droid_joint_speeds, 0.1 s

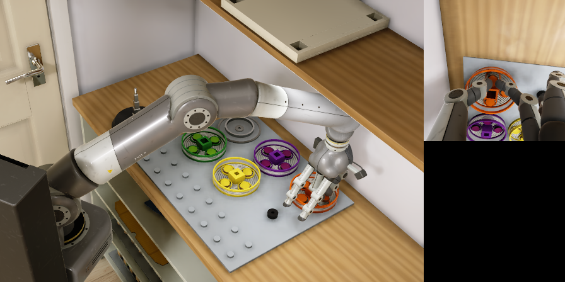R joints 51 50 1 60 -25 83 134, 510 -542 60, 0 0 -100, -89 46 1, 5, tips 0 -16 176, 30 116 165, 0 12 178, -30 111 167. Torso joints 693. Base. Camera -702 -698 1283, 69 28 -67, 41 -91 4

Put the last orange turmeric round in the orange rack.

[0.00, 0.04, 0.00, 0.04, 0.04, -0.10, 0.03, 1.00, 0.000, 0.000, 0.000, 0.000, 0.000, 0.000, 0.000, 0.000, 0.000, 0.000, 0.000, 0.000, 0.000, 0.000, 0.000, 0.00]
